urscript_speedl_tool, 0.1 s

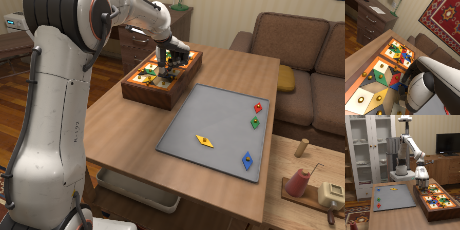R -6 487 872, -1 100 -1, 49 1 87, 4, tips 25 48 154, 25 86 157, 9 62 105, -14 57 94, -31 56 84. Base. Camera 578, 2 63 77, 100 -3 0

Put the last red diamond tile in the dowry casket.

speedl(in_tool([-0.139, 0.026, -0.048, 0.00, -0.01, -0.09]), a=5)
rq_move(248)
set_thumb([0.000, 0.000, 0.000])
set_index([0.000, 0.000, 0.000])
set_middle([0.000, 0.000, 0.000])
set_ring([0.000, 0.000, 0.000])
set_little([0.000, 0.000, 0.000])
set_base([0.000, 0.000, 0.00])
